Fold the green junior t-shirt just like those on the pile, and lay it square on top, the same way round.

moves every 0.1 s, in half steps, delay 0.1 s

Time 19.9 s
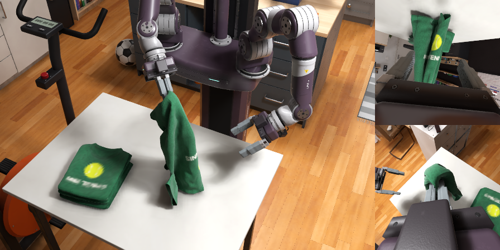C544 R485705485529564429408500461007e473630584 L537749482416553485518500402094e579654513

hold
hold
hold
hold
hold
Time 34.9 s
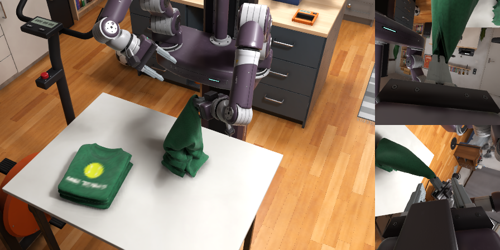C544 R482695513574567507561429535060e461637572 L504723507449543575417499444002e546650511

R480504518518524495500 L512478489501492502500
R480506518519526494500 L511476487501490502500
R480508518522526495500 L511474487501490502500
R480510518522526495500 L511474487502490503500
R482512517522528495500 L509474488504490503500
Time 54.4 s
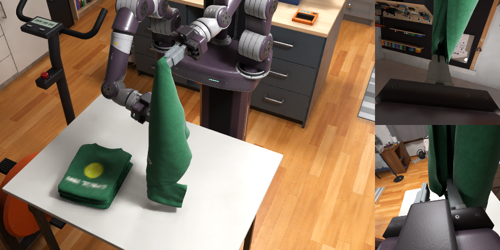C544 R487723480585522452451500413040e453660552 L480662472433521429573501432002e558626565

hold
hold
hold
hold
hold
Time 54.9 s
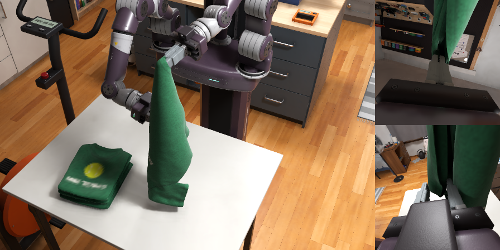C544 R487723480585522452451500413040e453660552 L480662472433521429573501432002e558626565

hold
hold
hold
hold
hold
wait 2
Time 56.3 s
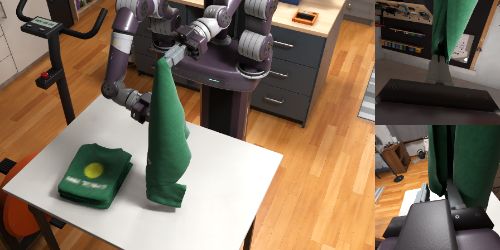C544 R487723480585522452451500413028e453660552 L480662472433521429573501432002e558626565

R510500497
hold
hold
R499498503
hold
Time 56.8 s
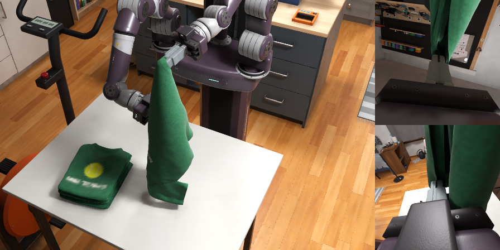C544 R489723479585522452451500413002e454660551 L480662472433521429573501432002e558626565

hold
hold
hold
hold
hold
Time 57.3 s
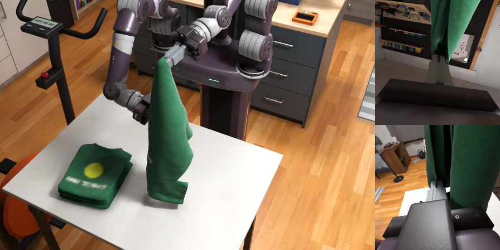C544 R489723479585522452451500413002e454660551 L480662472433521429573501432002e558626565

hold
hold
hold
hold
hold
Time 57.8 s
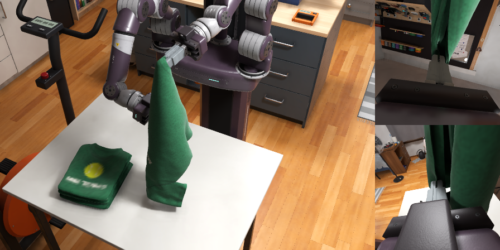C544 R489723479585522452451500413002e454660551 L480662472433521429573501432002e558626565

hold
hold
hold
hold
hold
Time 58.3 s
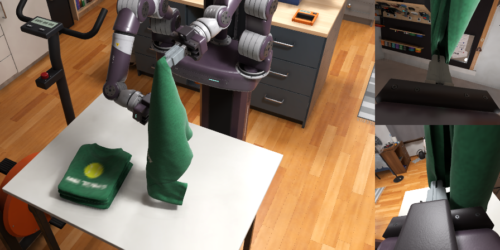C544 R489723479585522452451500413002e454660551 L480662472433521429573501432002e558626565

hold
R501492502e499494498 L502490503e500494500
R501478502e499482498 L502478503e500480500
R499464503e499468498 L501464502e499466498
R500454504e500460500 L501454502e500460500
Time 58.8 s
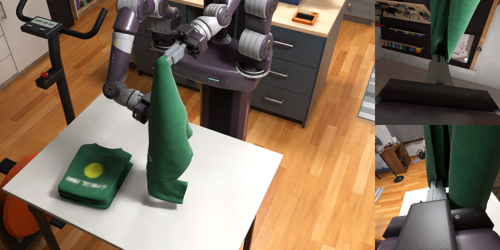C544 R489721478585522452451500413002e454658551 L480660472433521429573500432002e559624566

R501448502e502456503 L501448502e501460502
R501452502e501460502 L502452503e501462502
R501460502e499464498 L502460503e500462500
R501462502e499464498 L501460502e499462498
R501462502e499464498 L501460502e499462498
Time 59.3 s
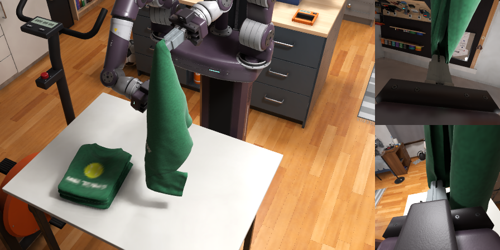C544 R489709479585522452451500413002e454647552 L480648473433521429573501432002e559614566

R499460503e500462500 L501460502e499462498
R500462504e499464498 L502462503e499462498
R502462503e499464498 L502460503e499462498
R501460502e499464498 L502460503e499462498
R501460502e499464498 L501460502e499462498
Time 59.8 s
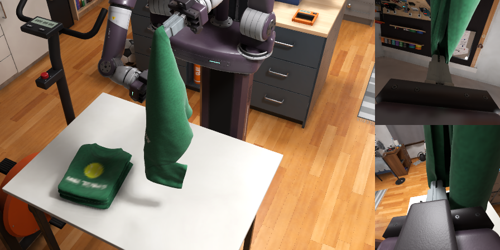C544 R489699479585522452451500413002e454637552 L480638473433521429573501432002e559604566

R501460502e500464500 L501460502e499462498
R501460502e499464498 L501460502e499462498
R500466504e498466497 L502464503e499462498
R500476504e497474495 L502474503e497464495
hold
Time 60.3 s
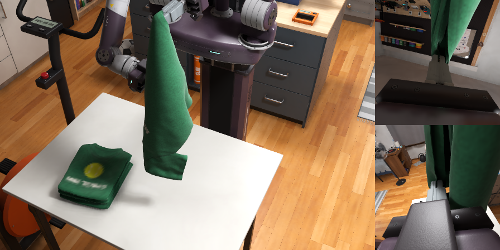C544 R489689479585522452451500413002e454627552 L480628472433521429573501432002e559593566

hold
hold
R501496502
hold
hold
hold
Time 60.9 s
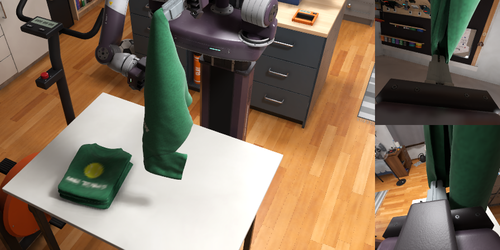C544 R489688479585522452451500413002e454625551 L480627472433521429573501432002e559591565

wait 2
R502500503 L500500500498500497500
R503502505503500501500 L499502498496500493500
R503502505504502500500 L498506497495500491500
R502504508505504502500 L498506497496502489500
R503506510505504502500 L499508494494502485500
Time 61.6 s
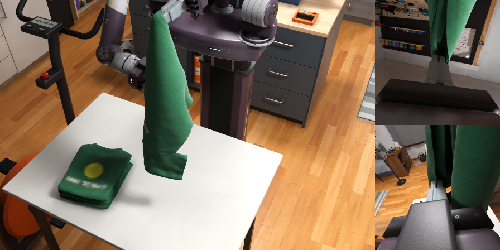C544 R489689479585523452450502413002e454625551 L480628471434523429573495431002e558591565

R504506511507504501500 L498512492492502482500
R505508513508504502500 L497516490493504479500
R505508513508506502500 L497516490492504477500
R506510515511506503500 L497518490490504474500
R508508518513506502500 L497520490489504472500
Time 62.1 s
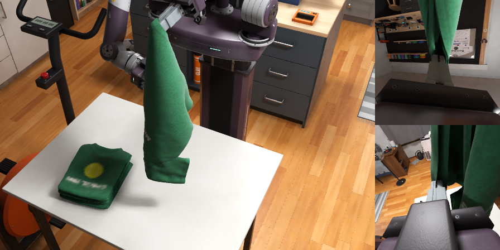C544 R490692482582528450446507416002e456623553 L479633468437531429568477430002e555591561

R509506520513508502500 L497522490491506471500
R508506523513508502500 L495522491491508471500
R508506527513508502500 L494524490490510469500
R509504529513508502500 L494526490490510466500
R510504531513508502500 L495526491491510468500
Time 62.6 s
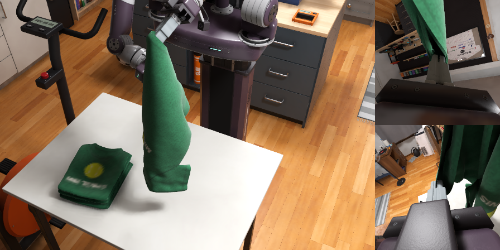C544 R492694487577536447439515422002e458619557 L477640465442542430552453429002e552592557

R510504534514508504500 L494524494492512470500
R510502534514508504500 L495526496491514468500
R510500534513508502500 L497526495491514468500
R510498535513508502500 L497528495493516467500
R509496536515508503500 L495528496494518469500
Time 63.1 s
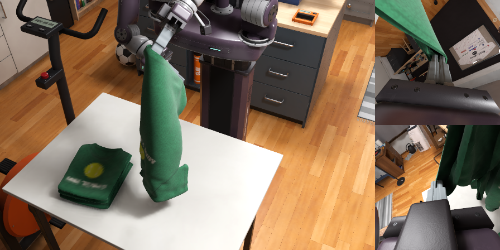C544 R494695496572544446433522429002e461613563 L475647463448553433528436428002e547593552

R509492536515508503500 L495526498494520469500
R507488537513508502500 L495526498494520469500
R507486537513508502500 L496528500494520469500
R507486537515506503500 L496528500495520471500
R505484534515508503500 L495528503495522471500
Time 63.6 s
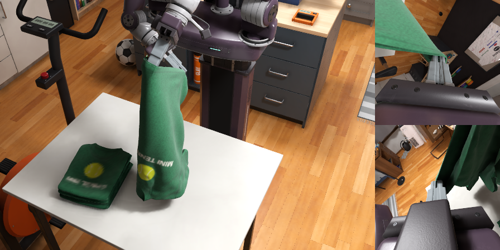C544 R496693505566552446427529438002e465605572 L474655461454564439495429429002e543595547

R504484532513508502500 L495526503496522472500
R503490521510504501500 L497518504497516481500
R501496511
R502498503500500500500
L501498502
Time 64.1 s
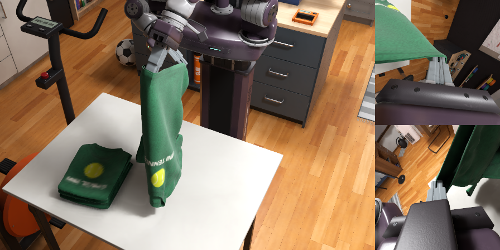C544 R496690510563558448424533444002e468601579 L473660462457570443474430433002e540596544

L501498502500500500500
hold
hold
R501492513505504502500 L497510504500510488500
R502486524513508502500 L494524506499522478500
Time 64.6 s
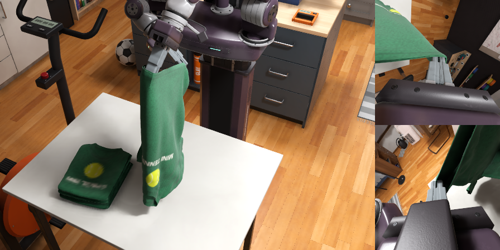C544 R496690510563558448424533444002e468601579 L473661461457571444473431433002e540597544

R502484529514508501500 L495528507499526473500
R499482528513508502500 L495528507499526473500
R499482528513508502500 L495526507499526473500
R498484526515508503500 L496526509498528476500
R497484524515508503500 L496524509499530478500
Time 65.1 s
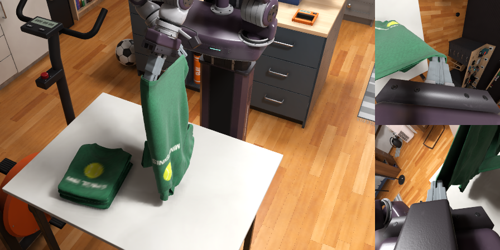C544 R496686517557565450419537455002e471596589 L471668463464580453442441444002e536599539

R496484523514508504500 L497526511501530477500
R497484520513508502500 L495524512501530477500
R496486521513508502500 L495526512500530479500
R496488521513508502500 L494524510501530481500
R496492521513506502500 L495524512503530480500
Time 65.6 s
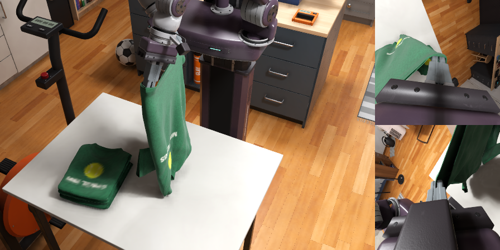C544 R494682522552572454415540467002e473593597 L470676465470588463418456463002e532602535

R497498520513506502500 L495522512501530481500
R497502520513508502500 L495520512503530485500
R497506520513508502500 L495520512504530486500
R499508519513506502500 L497518511502528487500
R500510516511506503500 L498516513502526487500
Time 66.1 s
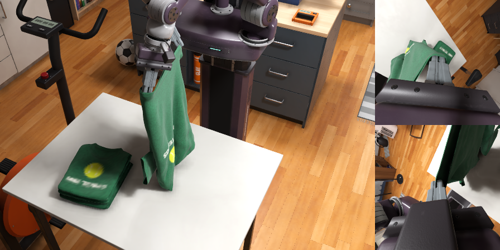C544 R493682526547578458412541478002e474592601 L468682468475593473405471486002e528606532

R500512516510506501500 L497514511503524489500
R500512516509504500500 L499512510502522492500
R500512516507504501500 L498512508502518492500
R501512513507502501500 L499508507501516493500
R501510511507502501500 L498506505500514496500
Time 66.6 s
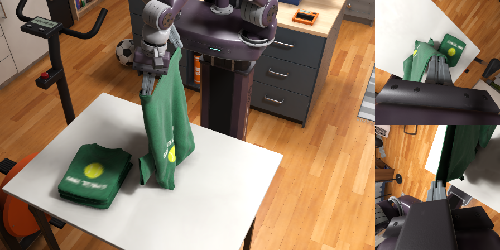C544 R492686529544581462410542485002e474592601 L467686471480596481402480504002e525609529

R501508511505502502500 L500504504500512496500
R502506508 L499504503501508497500
L501500502499504498500
R503500505502500499500
hold
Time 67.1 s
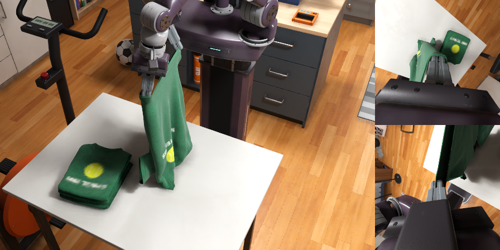C544 R492688530543583464410541488002e474592601 L467688472482597483402483512002e523610529

R503500505
L499496498
hold
hold
hold
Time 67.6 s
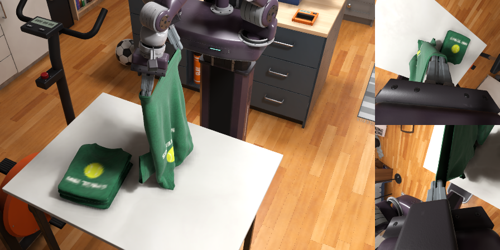C544 R492688530543583464410542488002e474592600 L467688472482597483402484512002e523610529

hold
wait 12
L502496499502486503500
L502496499504468507500
L502498499508446510500
L500498500511430512500
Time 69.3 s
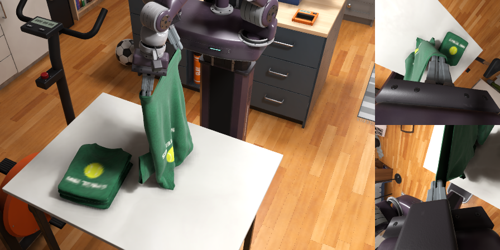C544 R492688530543583464410542488002e474592600 L467688472481597483402480496002e523610529

L500496500516414516500
L502496499517404518500
L502498499517398518500
L500498500520394519500
L501498502520392519500
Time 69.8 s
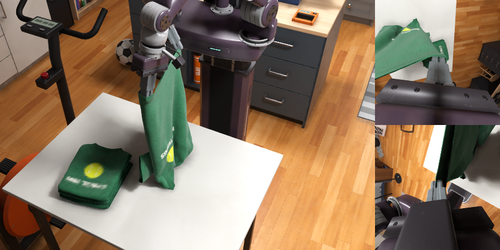C544 R492688530543583464410542488002e474592600 L467688472481597483442475423002e523610529

R502498503 L503498501520394519500
R504498507 L501498502520396519500
R505498509 L501498502520394519500
R506498510 L501498502520396519500
R506498510 L501496502520396519500
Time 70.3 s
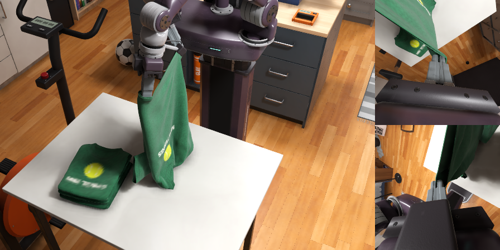C544 R492688531543583464410542488002e474592601 L467688472482597483536490407002e523610529

R503498510 L501496502520394519500
R503498510 L501498502520396519500
R506498510 L501500502520396519500
R506500510 L504498503520396519500
R506500510 L504498503520396519500
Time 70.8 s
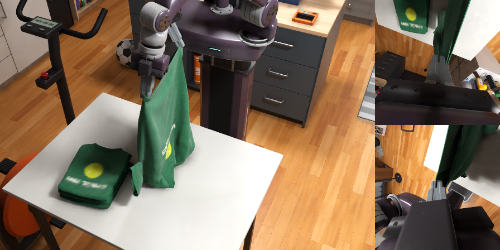C544 R493688534543583464410542488002e475592603 L467688472482597483596514478002e523610529

R506498510 L501498502520396519500
R506498510 L501498502520396519500
R503498510 L501498502520396519500
R503498510 L501498502520394519500
R506498510 L502498503520394519500
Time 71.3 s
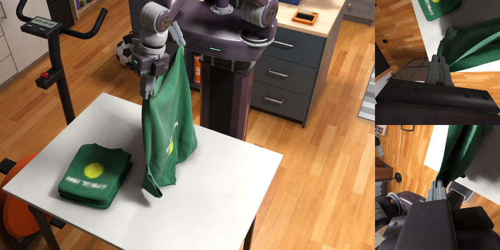C544 R494688536543583464410542488002e475592605 L467688472481597483568525569002e523610529

R506498510 L502498503520398519500
R506498510 L501498502519400517500
R505498509 L501498502516408516500
R504498507 L501498502514420513500
R504500507 L501498502510440510500
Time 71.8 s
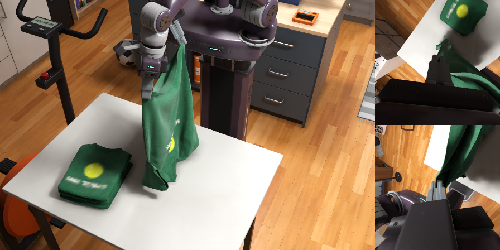C544 R495688538543583464410542488002e475592608 L467688472481597483484514598002e523610529

R503500505 L501498502507458508500
L504498503505478504500
hold
L501496502500498500500
hold
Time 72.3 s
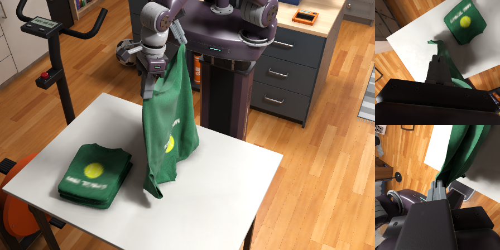C544 R495688538543583464410542488002e475592608 L467688472481597483459508591002e524610529

L501498502
R502498503
hold
hold
hold
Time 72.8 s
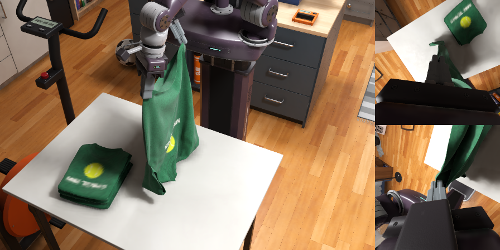C544 R495688538543583464410542488002e475592608 L467688472482597483458508591002e523610529

hold
hold
hold
hold
hold
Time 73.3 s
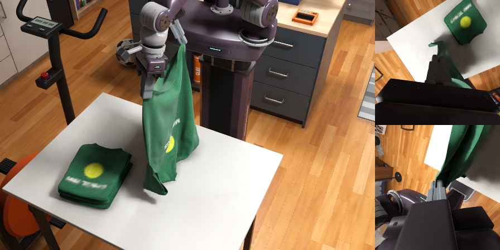C544 R495688538543583464410542488002e475592608 L467688472482597483458508591002e523610529

hold
hold
hold
hold
hold
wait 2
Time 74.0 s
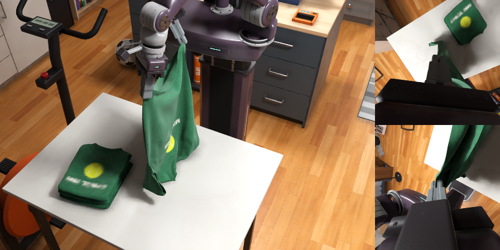C544 R495688538543583464410542488002e475592608 L467688472482597483458508591002e523610529

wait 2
R501494502 L499492498499498503500
R498488501501502502500 L495486496497496506500
R498480501501504502500 L492480490494494510500
R498476501501504502500 L489476488492494511500
R498472501501504502500 L488472486491494512500
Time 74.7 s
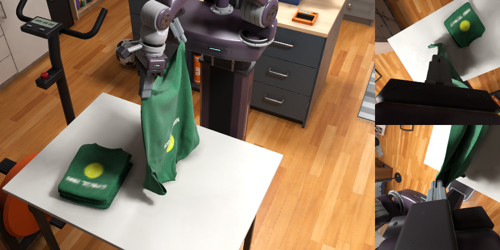C544 R495685538542583464410541490002e476591610 L466686471478596480456508589002e524609529

R497472499501504502500 L487472484491494512500
R497474499501504502500 L487472484492492514500
R496474500501504502500 L487472484492492514500
R496472500501504502500 L490472485491492512500
R497474502501504502500 L490472485491492512500
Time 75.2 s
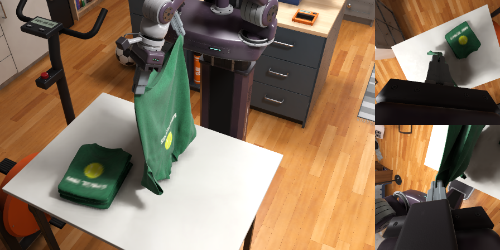C544 R494679538540584463409540493002e476591616 L462679466469591472449510586002e526608530

R498480501 L490478490492494511500
R500484500501502502500 L494484494495496507500
L498490497
hold
hold
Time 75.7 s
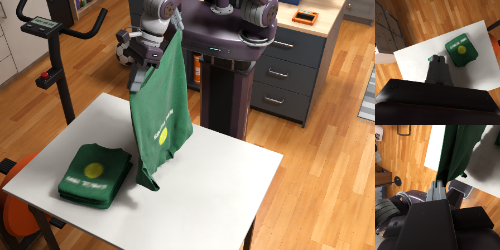C544 R493674538538585463408539496002e476591619 L460674463464587465445510583002e527607531

hold
hold
R502498503 L502498503
hold
hold
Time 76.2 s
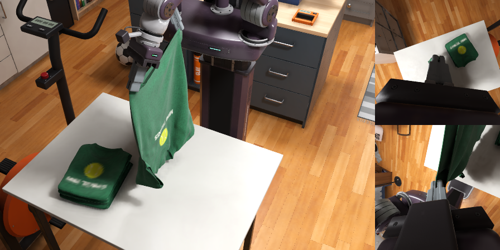C544 R493674538538585463408539496002e476591619 L460674463464587465445510583002e527607531

hold
hold
hold
hold
hold
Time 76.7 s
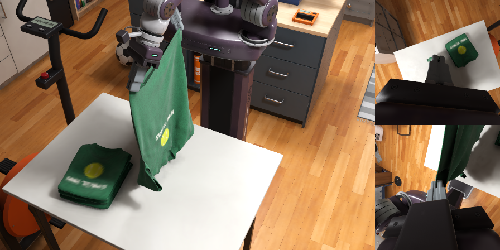C544 R493674538538585463408539496002e476591619 L460674463464587466445510583002e527607531

hold
hold
hold
hold
hold
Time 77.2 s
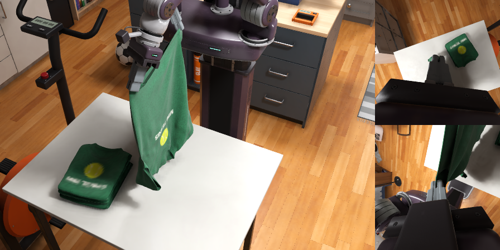C544 R493674538538585463408539496002e476591619 L460674463464587466445510583002e527607531

hold
hold
hold
hold
hold
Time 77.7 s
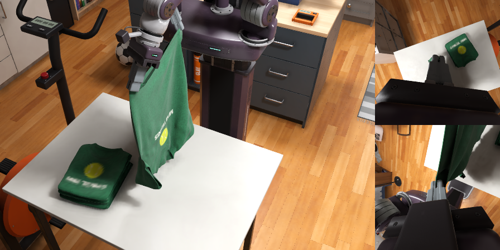C544 R493674538538585463408539496002e476591619 L460674463464587466445510583002e527607531

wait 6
R487498505 L491498500498500501500
R469500506 L481498499497500504500
R453502506500502500500 L470500499
R438502504 L462502498498500505500
R429506505500504504500 L456506495497500506500
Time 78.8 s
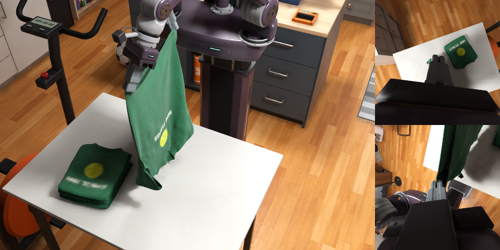C544 R487674538538585463408540496002e477591618 L456674463463586465445510583002e524608530

R427510504 L455508493495502507500
R431514504501504506500 L458512491496502509500
R441520501501504506500 L464516493496500509500
R460524502 L476522495497500506500
R478530501500502504500 L489530497498500505500
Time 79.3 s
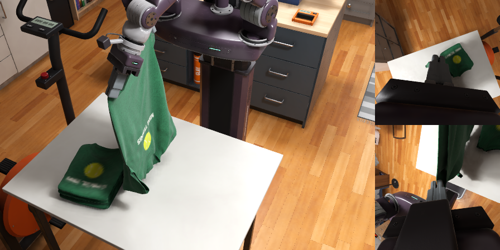C544 R468677538535586462407537498002e476591611 L444678460458583463445509583002e518614527

R503548498503502505500 L507548496501496502500
R523566492505502504500 L521566493503494496500
R534576488504500503500 L530576488503492494500
R541580487503500501500e481520442 L533580486505492493500e496516489
R545576486503500501500 L539576488505492493500e494522476
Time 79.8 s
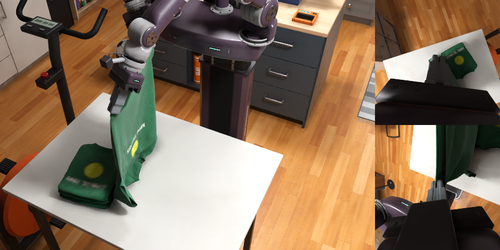C544 R469692536532588464406535500002e471592601 L446692458460583463442508581002e516619524

R549568489502502499500 L543568490505492493500e497522479
R552562491502502499500 L546560493505492493500e501522481
R555560492501502497500 L551560492505492493500
R559558490501502497500 L555560492505490493500
R560556489 L556556490505490493500
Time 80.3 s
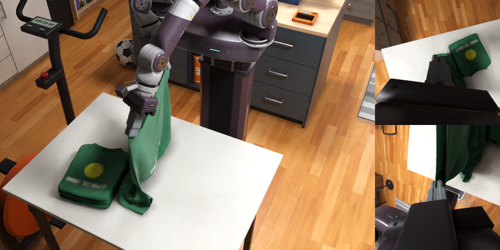C544 R482711532533588467407536502002e470600586 L456711455468588465437508577002e516624519

R554548491502500499500 L550548491503492494500
R546538493 L544538492503494494500
R542532493501502497500 L539532492503494494500
R549538489 L545538491503494494500
R558544484501502497500 L551544485503492496500
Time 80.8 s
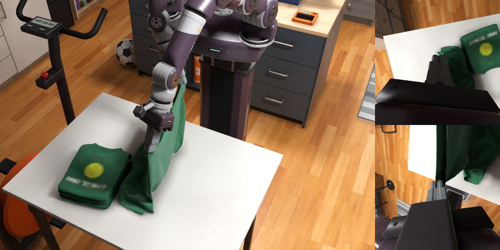C544 R495724529534588468407537504002e475609576 L469724452476591466432509573002e518628514

R564546478 L557546482503490496500
R565544477501502497500 L560546480503490496500
R564540478 L559542479502490495500
R561538478501500497500 L556536481500492496500
R557532480501500497500 L552532483501492497500
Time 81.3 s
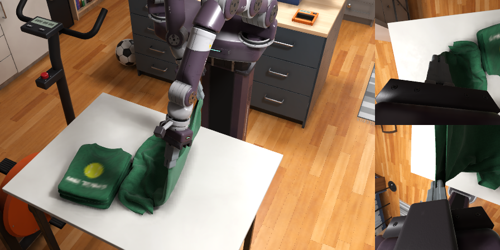C544 R512736524534588469408538506002e485621568 L484736447482593468427509568002e521634507

R553528480501502497500 L549528482501492497500
R545524482 L543522483501492497500
R540518485501500497500 L534518488501494497500
R531512490 L526512490501496497500
R521508493 L519508494
